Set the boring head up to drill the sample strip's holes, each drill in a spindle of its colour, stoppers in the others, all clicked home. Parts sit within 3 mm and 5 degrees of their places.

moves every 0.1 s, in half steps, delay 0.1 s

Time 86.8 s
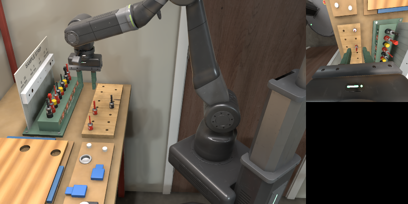C534 R445645483500600500400500500035e522542457

hold
hold
hold
hold
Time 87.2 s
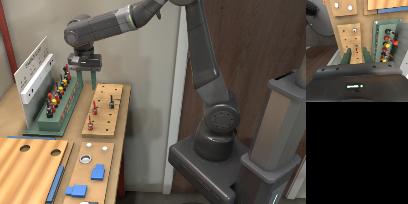C534 R445645483500600500400500500035e522542457

hold
hold
R504498501
hold
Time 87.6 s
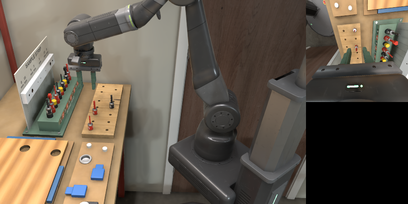C534 R445645483500600500400500500035e522542457

done
